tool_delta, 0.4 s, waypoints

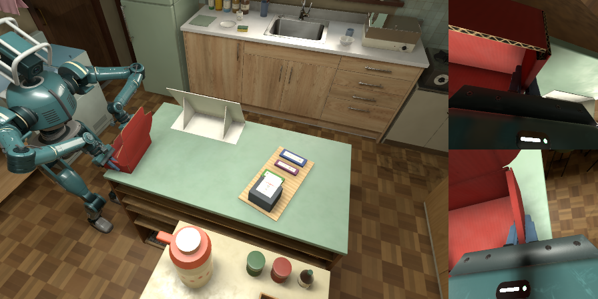R -558 1058 843, 53 83 -14, -27 1 -96, 10. L -492 1049 1064, 42 90 -12, 27 0 96, 9. Base. Camera 1945, 0 74 67, 100 1 0

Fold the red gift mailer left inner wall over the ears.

R499504503500501500499 L498504504498494500499 B500500500
